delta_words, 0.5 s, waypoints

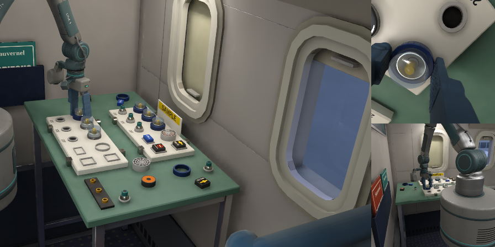R -363 718 1609, -1 100 -1, -80 0 60, 57. Base. Camera 755, 4 41 91, 100 -9 0

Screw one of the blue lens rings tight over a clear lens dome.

R right 31 down 1 away 12 cw 68 tipright 1 close 5 B500500500
